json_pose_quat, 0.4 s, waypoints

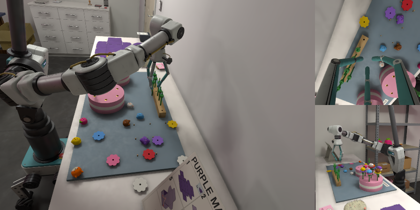R 670 -97 176, -1 0 -100, -100 2 1, 32, tips 0 -22 200, 19 11 199, -20 11 199. Base. Camera 505 -844 652, 20 76 -62, 98 -17 11
{"arm": {"position": [0.670, -0.097, 0.176], "rotation": [0.002, 0.701, -0.713, -0.004], "gripper": 0.032, "thumb": [0.000, -0.022, 0.200], "index": [0.019, 0.011, 0.199], "middle": [-0.020, 0.011, 0.199]}, "base": [0.000, 0.000, 0.000]}

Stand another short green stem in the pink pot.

{"arm": {"position": [0.720, -0.103, 0.161], "rotation": [-0.002, 0.707, -0.707, 0.001], "gripper": 0.031, "middle": [-0.019, 0.011, 0.199]}, "base": [0.000, -0.001, 0.000]}
